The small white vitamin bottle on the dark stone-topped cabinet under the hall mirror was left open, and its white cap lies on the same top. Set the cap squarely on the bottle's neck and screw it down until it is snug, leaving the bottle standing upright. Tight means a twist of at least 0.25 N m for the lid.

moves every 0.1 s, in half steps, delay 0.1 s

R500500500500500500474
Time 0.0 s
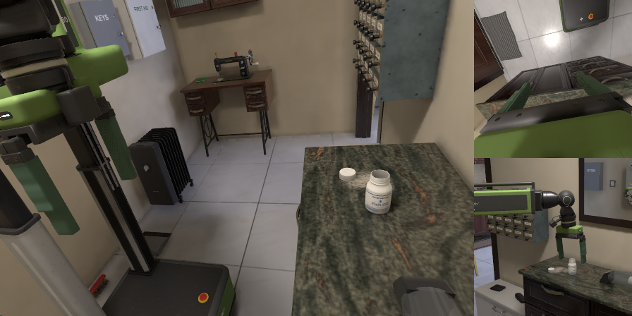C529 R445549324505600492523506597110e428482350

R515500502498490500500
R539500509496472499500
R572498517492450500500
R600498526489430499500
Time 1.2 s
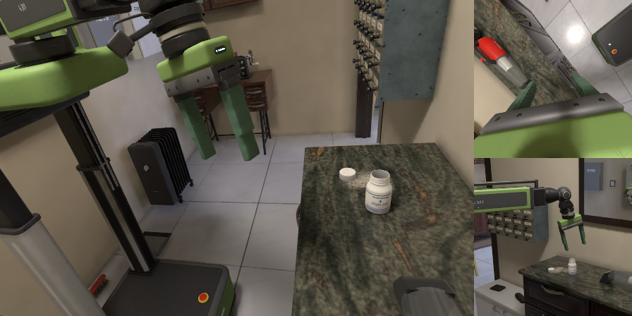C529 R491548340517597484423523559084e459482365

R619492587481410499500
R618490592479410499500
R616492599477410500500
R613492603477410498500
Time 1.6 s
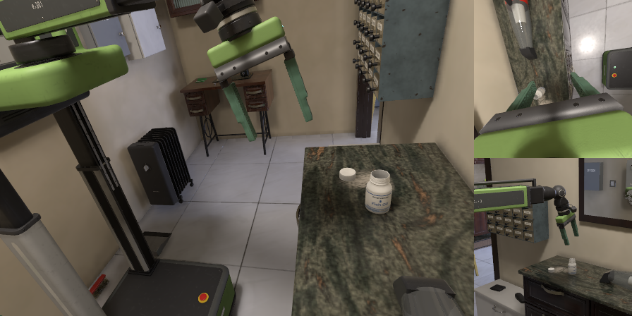C529 R514546357526595484404526500084e475482380

R609490611477412498500
R603490614475412498500
R601488621474412496500
R598488626472412497500
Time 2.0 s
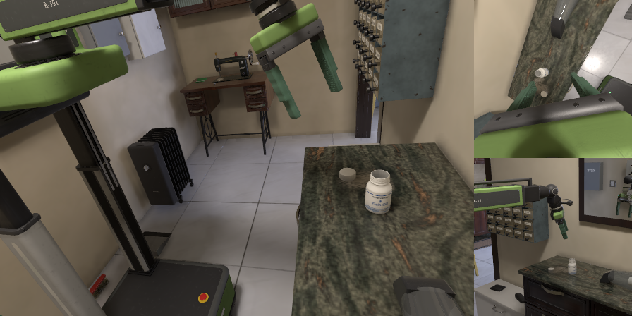C529 R531545374533593485414523454084e484482391

R594488633472412495500
R588488637472414495500
R579488635472418495500
R569490625474426494500
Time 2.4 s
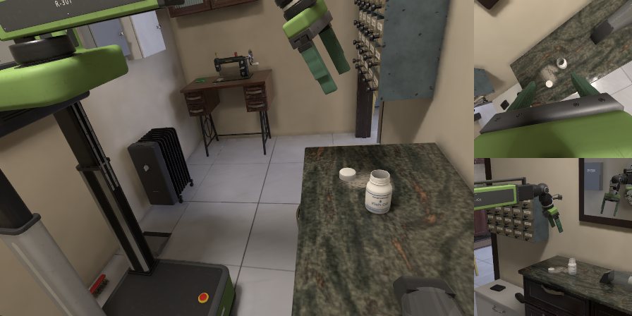C529 R547543396541590489450512414084e494482407

R553490604480440495500
R538492577486456495500
R522494548491474496500
R513498526495486497500
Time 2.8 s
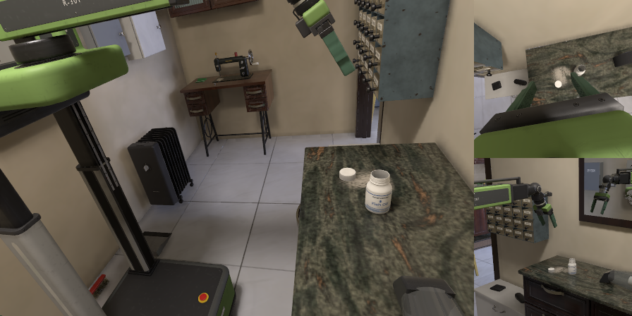C529 R557541414547588493483501401084e500482421

R505500511
hold
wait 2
R500502500
R500508500
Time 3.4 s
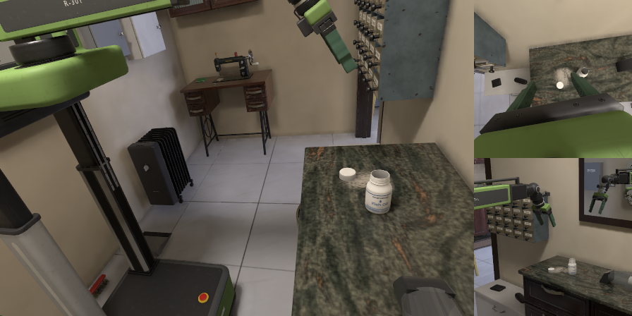C529 R558541416548588494487500401084e501483423

R500518500e502518500
R500530500e502530500
R502540500e502540500
R502552500e504548499
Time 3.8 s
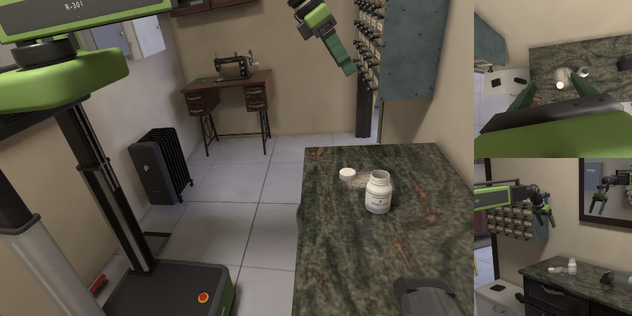C529 R558544416548588494487500401084e501485423

R500560500e508552498
R500570500e510556499
R500570500e510556499
R500566500e506556499
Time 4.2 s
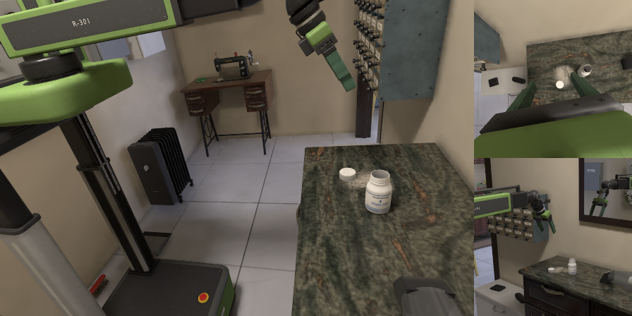C529 R558554416546588494487500401084e502497423

R500566500e502556500
R500564500e500556500
R500564500e502556500
R500564500e500556500
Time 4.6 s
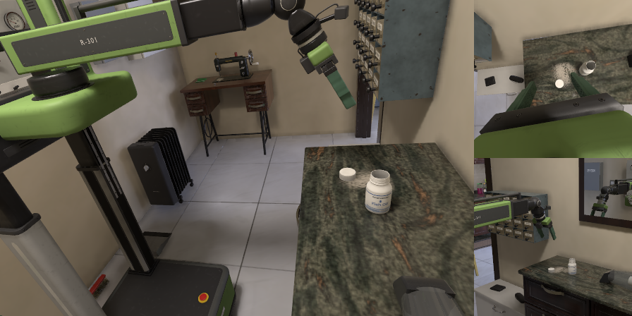C529 R558565416546589494487500401084e502507423

R500564500e500556500
R500564500e502556500
R500564500e502556500
R500566500e504556499
